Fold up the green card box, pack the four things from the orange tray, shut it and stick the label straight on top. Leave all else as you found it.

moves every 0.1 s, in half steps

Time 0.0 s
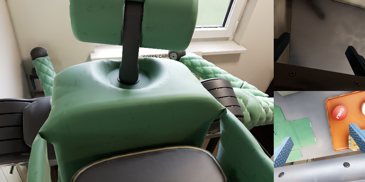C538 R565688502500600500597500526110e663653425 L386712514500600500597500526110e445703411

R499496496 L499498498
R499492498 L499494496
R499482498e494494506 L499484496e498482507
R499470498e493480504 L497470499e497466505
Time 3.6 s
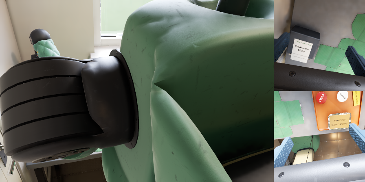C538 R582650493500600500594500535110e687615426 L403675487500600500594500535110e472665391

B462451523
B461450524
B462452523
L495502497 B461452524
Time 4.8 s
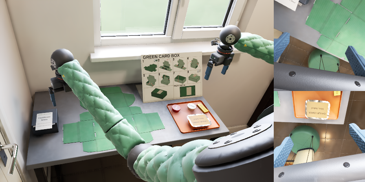C538 R614650481500600500586500551110e727616434 L438675444500600500586500551110e522665362

hold
hold
hold
hold
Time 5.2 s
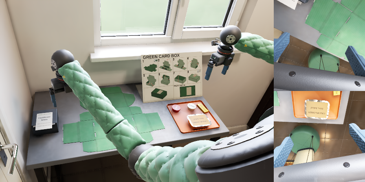C538 R614650481500600500586500551110e729616434 L439675444500600500586500551110e523665362

hold
hold
hold
hold
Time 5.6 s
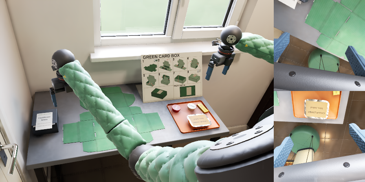C538 R615650481500600500586500551110e730615434 L439675444500600500586500551110e524665362

hold
hold
R499496496 L499498496
L500500494501500502500
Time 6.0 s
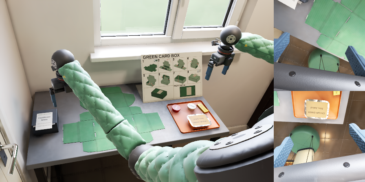C538 R614650481500600500586500551110e730616434 L439675444500600500586500551110e524665362

L501506489503500503500
L499512484503500503500e495512483
L497516478504500505500e489518472
L496522474504500507500e491524465
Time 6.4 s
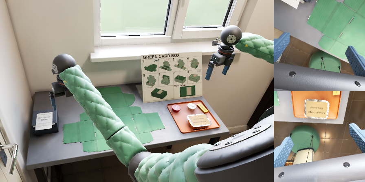C538 R614650481500600500586500551110e730615434 L439678441496600502586502551110e524669357

L499528471505500509500e497526457
L502528468507502510500e496532449
L508530466507502510500e498534442
L513534462509504510500e498536434
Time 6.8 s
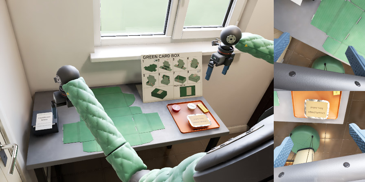C538 R614650481500600500586500551110e730616434 L440685434488599507586507550110e524677344

L515534462509504510500e498534427
L523538459509506510500e500536420
L531538459511506509500e503534415
L539536458511508507500e503532411
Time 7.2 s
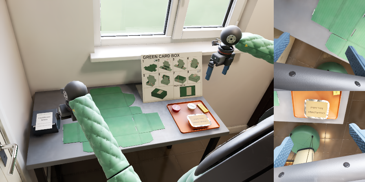C538 R614650481500600500586500551110e730616434 L446694426482597515588509547110e525685325

L544532459512510505500e503528411
L550532459512510505500e505524408
L557530461511510503500e507520410
L563528459511512503500e507516410
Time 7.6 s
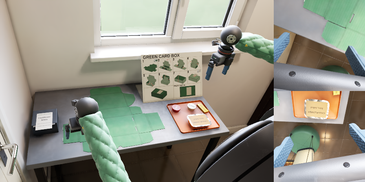C538 R614650481500600500586500551110e730615434 L458701418480595524591509541110e527691304

L567526460511512501500e508512412
L566522463510512499500e506508420
L566520464510512497500e506504427
L565516465509510495500e504502434
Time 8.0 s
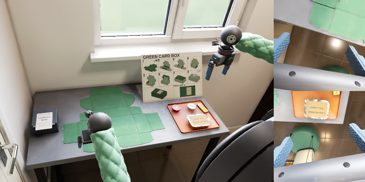C538 R614650481500600500586500551110e729616434 L473706410483593533594506533110e530693284

L561514468509508495500e504500440
L554510472507508496500e503500451
L545506475505508496500e503498461
L536504480505506496500e502498472
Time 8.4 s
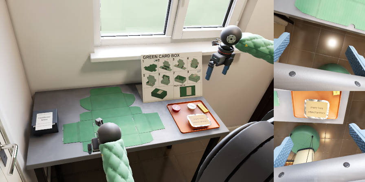C538 R614650481500600500586500551110e729616434 L484708405487592538596502528110e531693270

L526504483503504495500e500498481
L515500489e498500494
hold
L501500497
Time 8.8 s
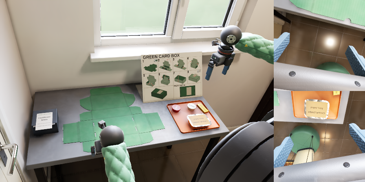C538 R614650481500600500586500551110e729616434 L487708403489592539596500527110e531693267

hold
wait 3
L499496496
L498496494
hold
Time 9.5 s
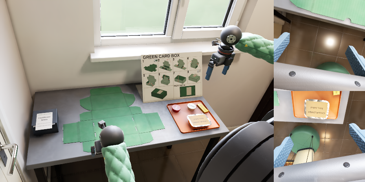C538 R614650481500600500586500551110e729616434 L487708403489592539596500527110e531693266

hold
hold
R497498497
R492500494499502503500
R484502490495504506500e490506503
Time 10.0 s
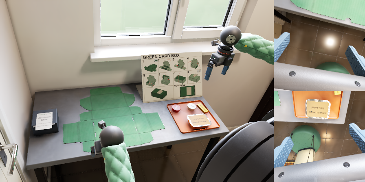C538 R613651481499600499587502550110e729616434 L487708403489592539596500527110e531693266

R475504487493508511500e489506506
R463506482492512513500e487510506
R455508478488514516500e483516505
R446506475483516520500e481514506 L499496498
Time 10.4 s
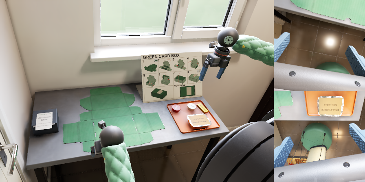C538 R605653477488599491590515541110e727618435 L487708403489592539596500527110e531693266

R436506470479520521500e479518507
R428504466476524524500e475518508
R421500462472528525500e475522506
R415494462467532527500e471522507
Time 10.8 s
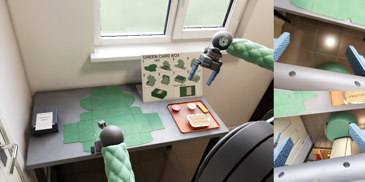C538 R589654470468592477591537519110e723621436 L487708403489592539596500527110e531693266

R408490460460534527500e469522510
R403482457454538527500e466524511
R401474460449540524500e465526509
R396466463443544524500e461526508
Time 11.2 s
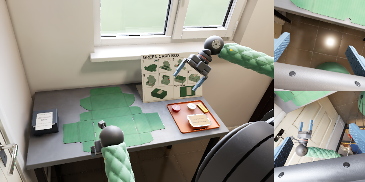C538 R568650462443572460582552477110e717625438 L487708403489592539596500527110e531693266

R394458468436546522500e459526509
R394452477427546521500e457526509
R399448486422546518500e455528510
R401444498416546514500e453528511
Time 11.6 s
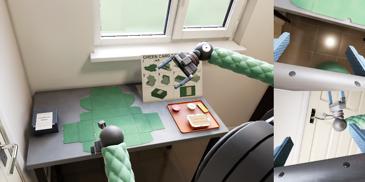C538 R545640458420538454558533426110e708630440 L487708403489592539596500527110e532693266

R402444508409546510500e449528510
R408450521404544507500e448526508
R410456533397542505500e446526509
R416466545394540504500e444528507
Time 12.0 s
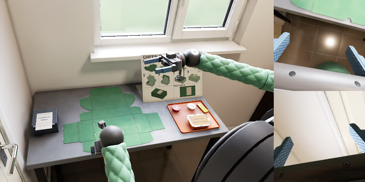C538 R526631464406504467531470410110e698635442 L487708403489592539596500527110e532693266

R419480555387540502500e442526508
R425496561387538500500e442524508
R428514565384536499500e437524507
R432534563384534497500
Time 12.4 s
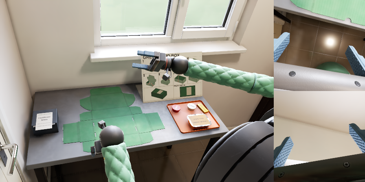C538 R509632478401489498511409459110e687639444 L487708403489592539596500527110e532693266

R437554560384534497500
R443572551385536494500
R450590541384536492500
R456600528389536493500
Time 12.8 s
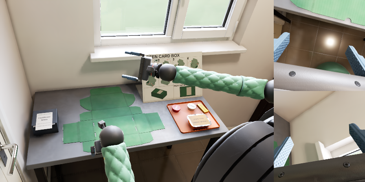C538 R498649489404505527507409541110e675642446 L487708403489592539596500527110e532693266

R462612514390538490500e437512505
R468618499393540487500e436504510
R475616487399542486500e436500510
R483612478405542484500e436498510
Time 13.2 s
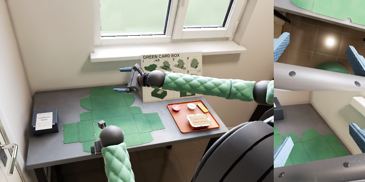C538 R491675489416540537522462590110e663645446 L487708403489592539596500527110e532693266

R489602472412542481500e438496511
R494590468421542481500e440496510
R498574467425540482500e442494510
R501560468433538481500e446490509
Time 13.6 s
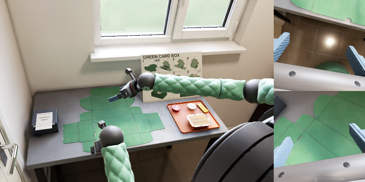C538 R490692483431567529545507589110e652645447 L487708403489592539596500527110e532693266

R501548468437538480500e444490507
R501534470446534481500e447492506
R501526470450530482500e451492505
R504518472455528483500e453492504
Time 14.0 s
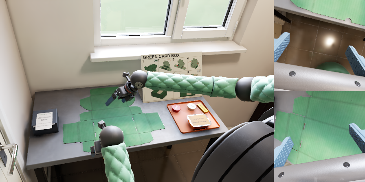C538 R490702477449586510571535562110e643643448 L487708403489592539596500527110e532693266

R502508472459526483500e455492504
R500506473464524484500e459492502
R500502475468520485500e463494501
R500498475471516488500e465494501
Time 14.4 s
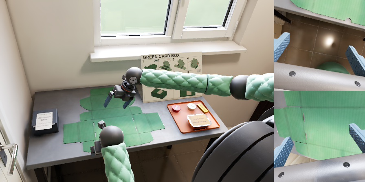C538 R490703472459591496583539541110e636642449 L487708403489592539596500527110e532693266

R500496481476514489500e469494501
R501494483482510491500e473494500
R502494485487508493500e477498499
R501494489490506495500e480498498
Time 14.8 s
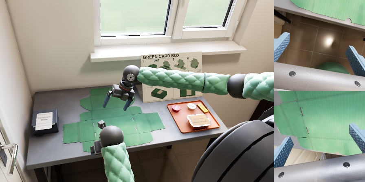C538 R490703468465592485589538526110e633640449 L487708403489592539596500527110e532693266

R500496492492504496500e481500500
hold
hold
hold
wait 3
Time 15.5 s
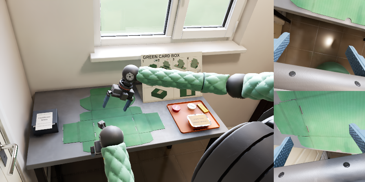C538 R490703467466593483589537525110e632640449 L487708403489592539596500527110e532693266

R503494497
hold
hold
R504520499500500500460 L501498497502500499460
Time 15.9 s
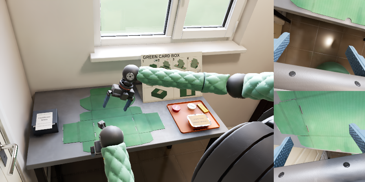C538 R490703467466593483589537525110e632640449 L487708403489592539596500527110e532693266

R504544501500500500460 L501498497502500499460
R505566503500502500460 L501498497500500500460
R506574506 L500496500501500502460
R506576505501502502460 L500496500501500502460
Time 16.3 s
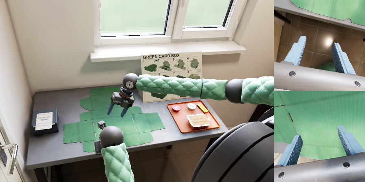C538 R491718469466593483590537524060e631645446 L487708403489591539596500527041e532693266

R504568501501502502460e477518480 L501498497500500500460
R504556499500502500460 L501498497500500500469
R503544501500500500471
R500528500
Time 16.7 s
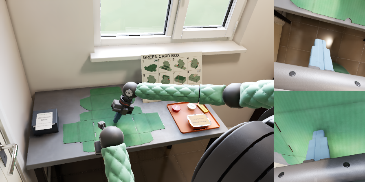C538 R491729469465592483590538523000e628648442 L487708403489591539596500527000e532693266

R499512498 L502500499
R499506496 L504518501502500499500
R501510496 L506542500504502501500
R501512496 L509568501507502502500
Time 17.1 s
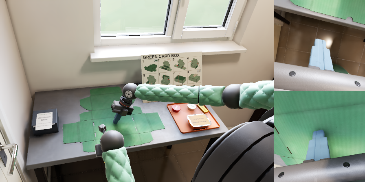C538 R491731469465592483590538523000e627649441 L488715403489590541597500526000e533693264

R500516494 L509580503509502503500
R505516475 L508578506507502502500
R510514457 L503570510505502503500
R514516445 L498556515
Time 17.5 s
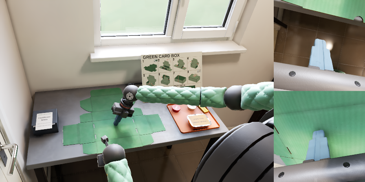C538 R492731465465592484589538523000e629650440 L489732405488588545597501525000e536692260

R514516445 L498540515502500499500
R512516458 L499520509
L501504502
hold
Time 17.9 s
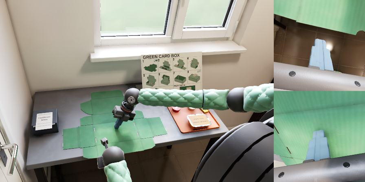C538 R494731460464592484589538523000e633652439 L488736407488588546597500525000e535692262

hold
R503514489
Re487500498
L500496500
hold
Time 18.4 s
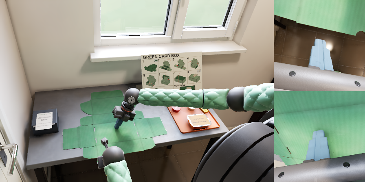C538 R494731459465592484589538523000e633652440 L488736407488588546597500525000e535692262

hold
L502498499
hold
hold
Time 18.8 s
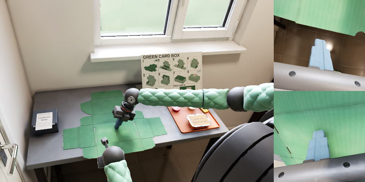C538 R494731459465592484589538523000e633652440 L489736407488588546597500525000e536693262

L495496510
L490494522
L491490524
L494486521
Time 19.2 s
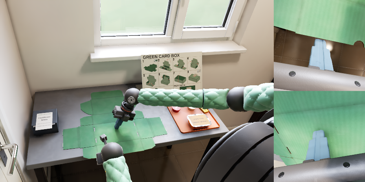C538 R494731459465592484589538523000e633652440 L487735412488588546597500525000e534693266

L498478513
L499466509
L498454513
L496446520e492502534
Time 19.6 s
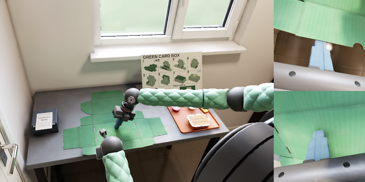C538 R494731459465592484589538523000e633652440 L486728414488588545597500525000e533693269

L493446532503502497500e489502545
L490446543503502495500
L488454554504500492500
L484462564505500490500
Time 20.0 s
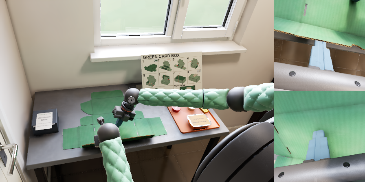C538 R494731459465592484589538523000e633652440 L484718423493588547597495524000e530693279

L485480566505500488500
L484496568505500488500
L484514562503500489500
L486526555503500491500
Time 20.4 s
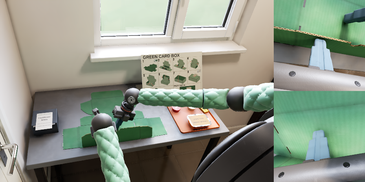C538 R494731459465592484589538523000e633652440 L481719437501587549596486524000e526692293

L490536543
L493540530
L497538518
L497538511
